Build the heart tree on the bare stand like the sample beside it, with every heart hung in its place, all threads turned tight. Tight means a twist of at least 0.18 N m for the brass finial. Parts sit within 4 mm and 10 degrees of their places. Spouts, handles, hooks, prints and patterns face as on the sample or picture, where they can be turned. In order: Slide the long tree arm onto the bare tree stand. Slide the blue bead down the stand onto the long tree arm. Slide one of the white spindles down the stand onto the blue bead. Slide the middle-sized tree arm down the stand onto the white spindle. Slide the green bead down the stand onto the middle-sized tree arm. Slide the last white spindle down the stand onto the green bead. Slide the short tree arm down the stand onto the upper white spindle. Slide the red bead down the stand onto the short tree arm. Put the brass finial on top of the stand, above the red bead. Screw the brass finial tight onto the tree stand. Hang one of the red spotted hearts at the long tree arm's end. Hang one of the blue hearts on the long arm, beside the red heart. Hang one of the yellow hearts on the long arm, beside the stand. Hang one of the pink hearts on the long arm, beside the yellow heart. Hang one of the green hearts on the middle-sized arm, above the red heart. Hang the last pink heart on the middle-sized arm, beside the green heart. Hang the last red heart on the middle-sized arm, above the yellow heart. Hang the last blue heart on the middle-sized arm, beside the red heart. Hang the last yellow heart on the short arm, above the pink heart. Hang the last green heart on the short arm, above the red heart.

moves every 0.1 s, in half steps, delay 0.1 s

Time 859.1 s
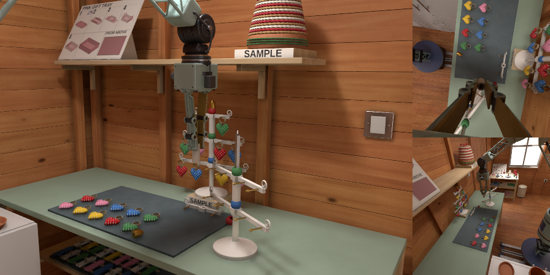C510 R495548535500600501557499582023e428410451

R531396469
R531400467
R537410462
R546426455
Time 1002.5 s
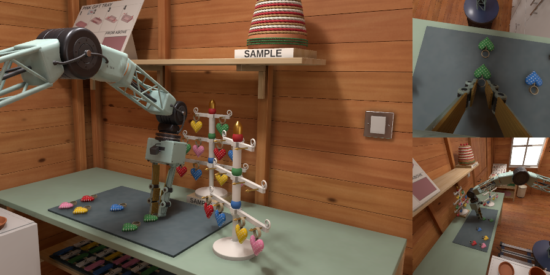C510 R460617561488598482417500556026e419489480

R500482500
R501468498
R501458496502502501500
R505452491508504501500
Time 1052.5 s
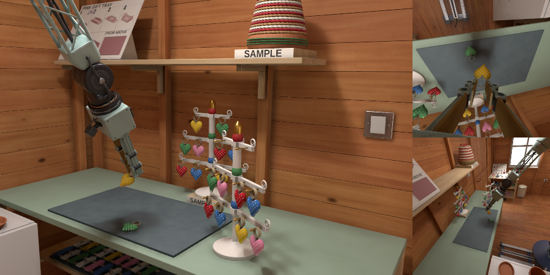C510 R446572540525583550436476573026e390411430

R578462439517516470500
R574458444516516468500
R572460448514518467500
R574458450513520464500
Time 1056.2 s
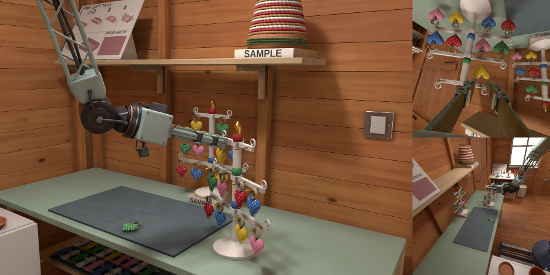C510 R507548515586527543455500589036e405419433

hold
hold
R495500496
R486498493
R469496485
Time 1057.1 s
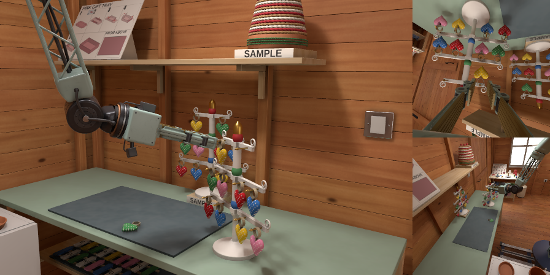C510 R497547510585529544454499589037e399415430

R444528503493490525500
R456538516492486533500
R459546524491484537500
R464550529488484538500
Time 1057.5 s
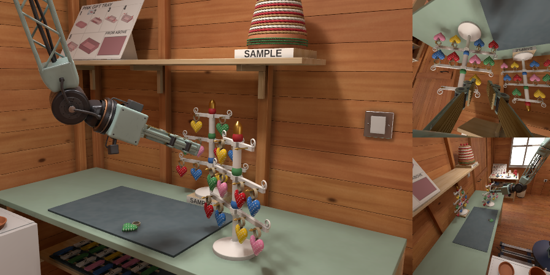C510 R486553511576544549448494585037e395410425

R462548529488482538500
R462546529486482539500
R464546527484482539500
R464546529483482536500
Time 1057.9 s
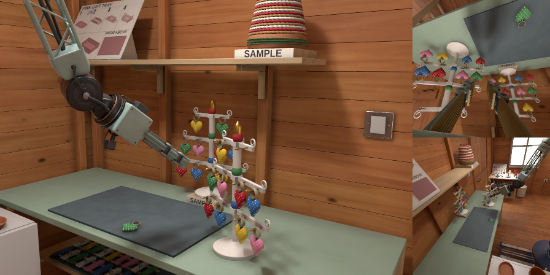C510 R478563517557565551442488581037e397408422

R462548529483482534500
R462548529481482534500
R462548529478484532500
R463544531476484532500
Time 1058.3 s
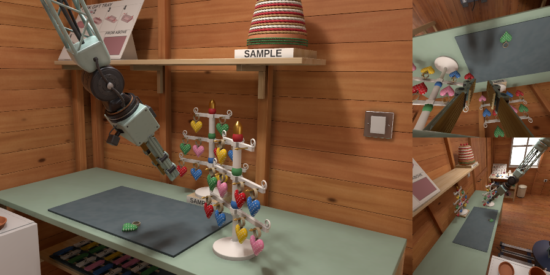C510 R471574522535582546436484575037e401412425

R459542536475484529500
R459544536475482527500
R464548529474482525500
R464548529474482525500
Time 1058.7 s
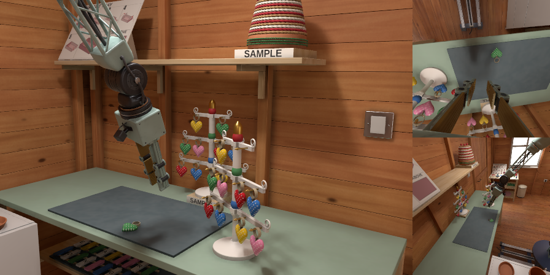C510 R463583528514594533431485571037e406420434

R462548529473484522500
R462548529469484521500
R462546529468484518500
R464548529467484516500
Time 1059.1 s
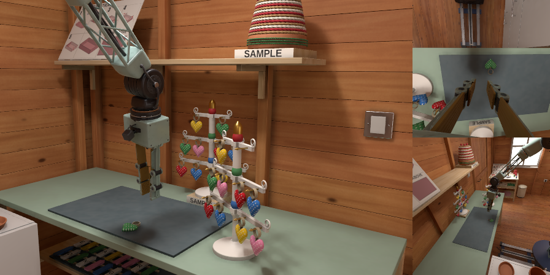C510 R455592534496599512425489565037e410435449

R464548527468484512500
R465548526471486509500
R472546519474490507500
R480538514483494505500
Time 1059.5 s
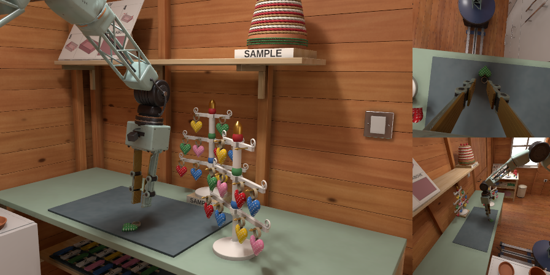C510 R448602539488599489419497559037e411454465

R490534509490496503500
R494522504
R499516502
hold
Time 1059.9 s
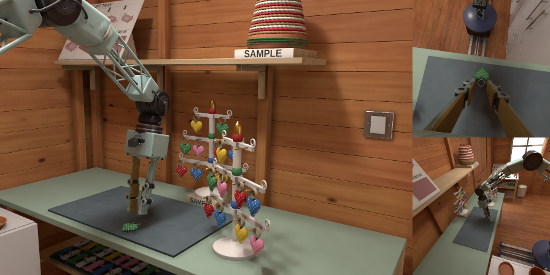C510 R446608541487597481418500557036e411461469

hold
hold
hold
hold
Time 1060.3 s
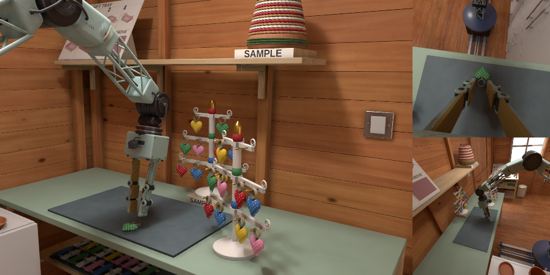C510 R446608541487597482418500557037e411461469

R499510502
R499520502500498500500
R499534502
R501540503
R502534501
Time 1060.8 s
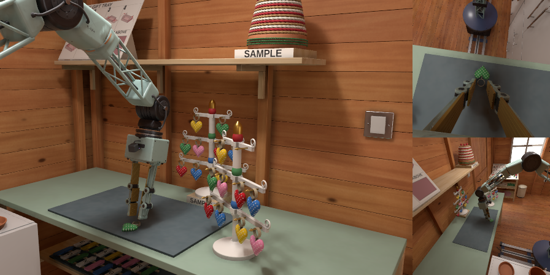C510 R446613541487597482417500556037e412464471

R500522500
hold
hold
hold
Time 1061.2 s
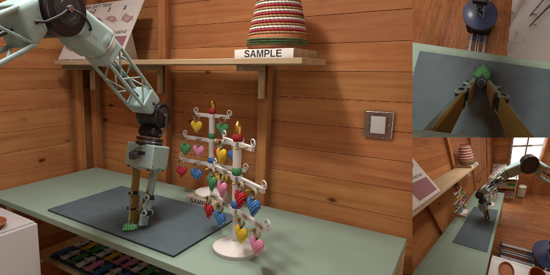C510 R446617541487597482417500556036e412466472

R500500500500500500475
hold
hold
hold
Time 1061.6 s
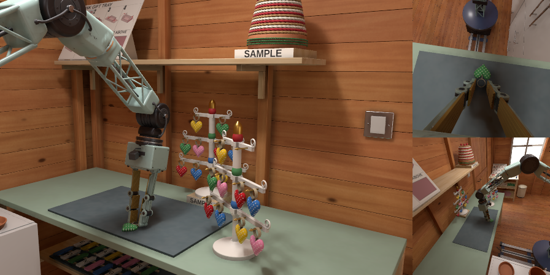C510 R446617541487597482417500556027e412466472

hold
hold
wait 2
R500492500
R500482500
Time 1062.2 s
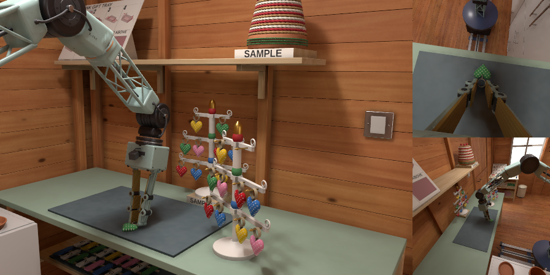C510 R446617541487597482417500556026e412466472

R503466497
R507452492503502499500
R517442483512506496500
R525440473519508494500
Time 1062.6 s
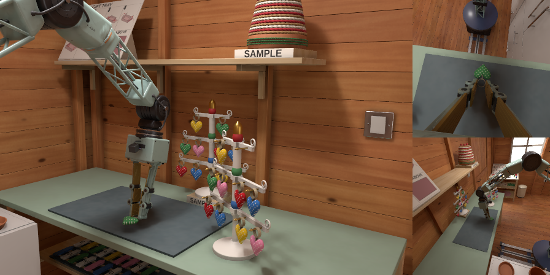C510 R448608540488598485418499558026e412457467

R535440462527512491500
R545444453531514486500
R549444448534514483500
R549444448533514480500
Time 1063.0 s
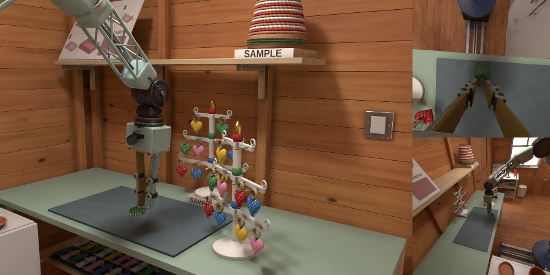C510 R456596531497600508423493564026e411435448

R548444449531516479500
R548446449529516479500
R550448450528516476500
R548446449526516475500
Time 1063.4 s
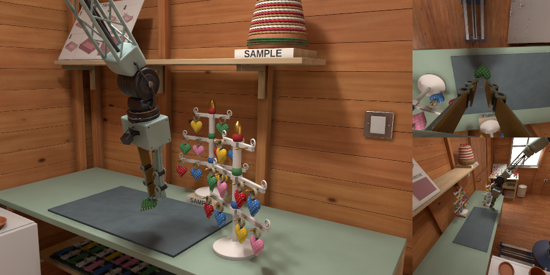C510 R466585520514594530430488570026e408419430

R548446449525516473500
R548446449525516473500
R548448451524516470500
R551450446524514470500
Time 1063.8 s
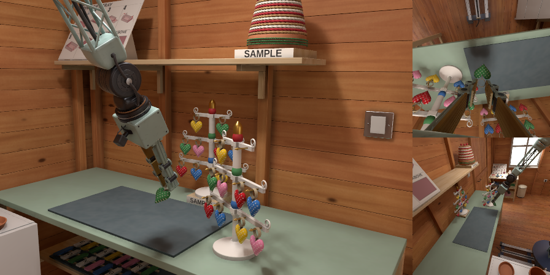C510 R475573511535583544436487575026e403409418

R559454436520514469500
R554448445521514467500
R551448448517516466500
R553448447517518464500
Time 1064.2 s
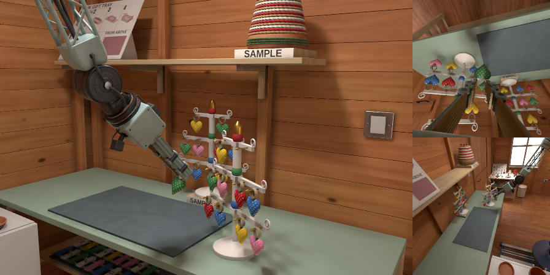C510 R486563499556566551440489579026e402405411

R552448451517518464500
R551448453516518463500
R553452453514518462500
R554458456512518462500
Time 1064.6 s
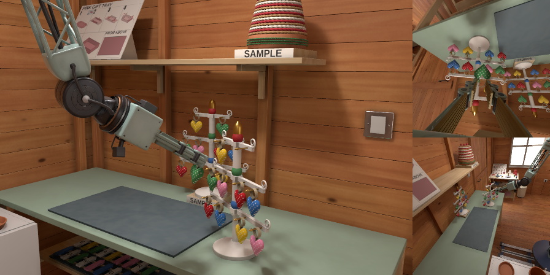C510 R497552488574545550446494584026e404405411

R558468464511516464500
R558478474510514467500
R551490489506512477500
R540498502504508484500
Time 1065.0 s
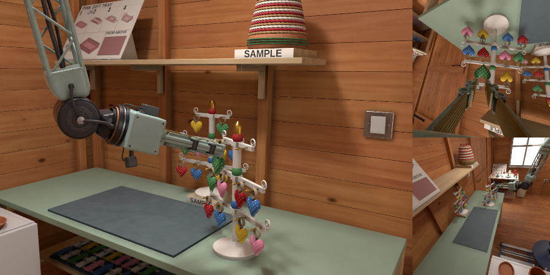C510 R508546481585525546453498588026e412412416

R527504508
R516504508
hold
R501500503
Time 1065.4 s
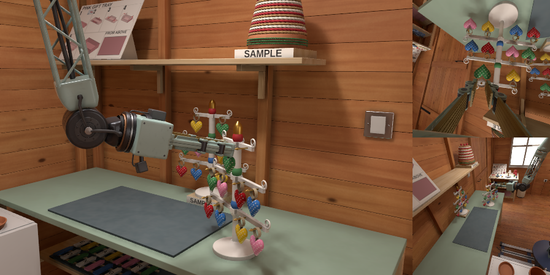C510 R512546482587522544455500589026e414415419

hold
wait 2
R505500504499500502500
R511498506498500506500
R517498511497500508500
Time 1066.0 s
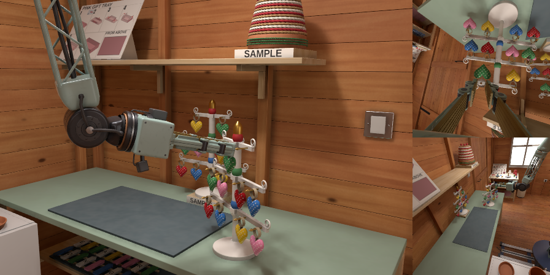C510 R513546483587524544455499589026e414414418

R525498513497500508500
R531500515498500506500
R529500515
R523504513
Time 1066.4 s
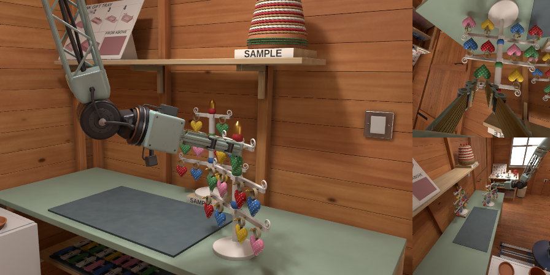C510 R518546486586527543455499589026e415414417

R516506508
R509508503
R504506501502500501510
hold
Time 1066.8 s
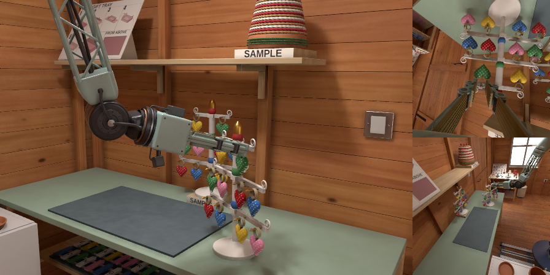C510 R521547487586527544455498589027e417415418

hold
hold
hold
hold
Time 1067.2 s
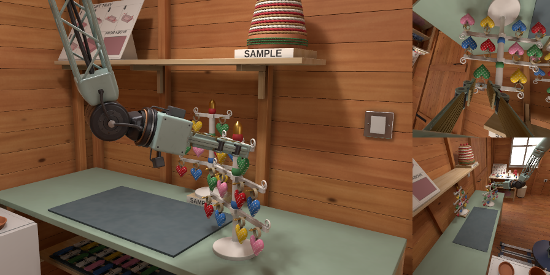C510 R521548487586527544455498589036e417415418

hold
R494500498
R488500493
R475498487
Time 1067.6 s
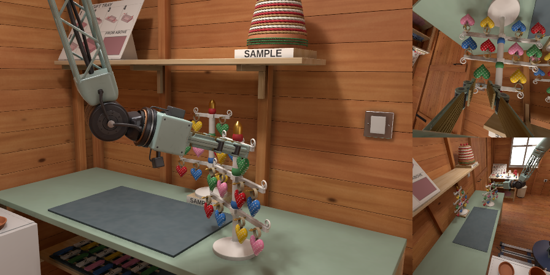C510 R520548487586528544455498589036e416415418

R464494481
R451488476
R443482471500500500510
R441468470
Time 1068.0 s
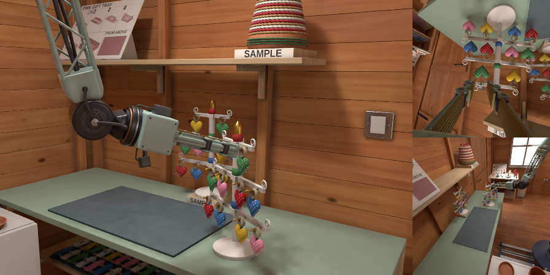C510 R510546482585528544455498589037e411411416

R444452471500500500520
R453442477
R466442481498502499505
R479452488
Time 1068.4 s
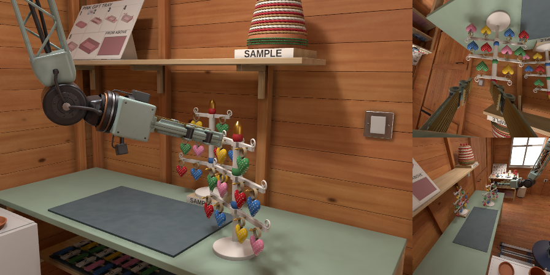C510 R500535477586527544455498589060e400402407

R486468493
R494486498
hold
hold
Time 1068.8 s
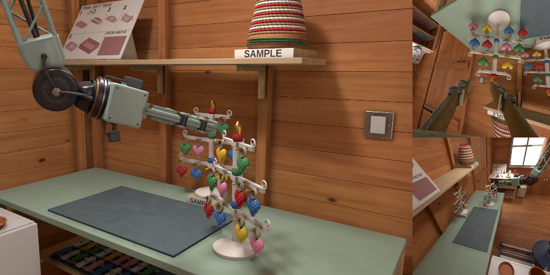C510 R498531476586528543455499589060e396399404

hold
hold
hold
hold
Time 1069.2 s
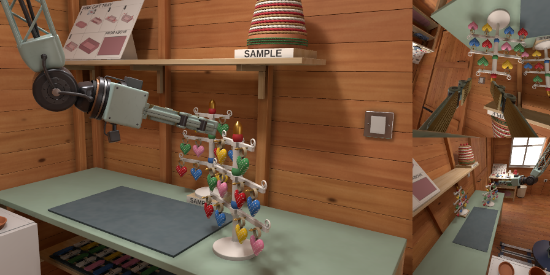C510 R499531476586527543455499589060e396399404

hold
hold
hold
hold
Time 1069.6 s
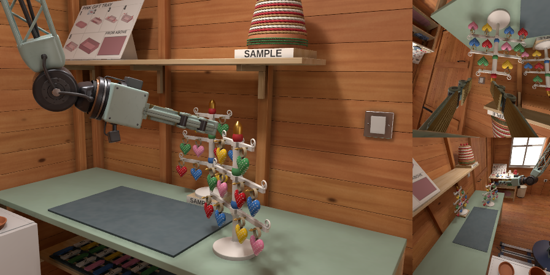C510 R498531476586527543455499589060e396399404

done
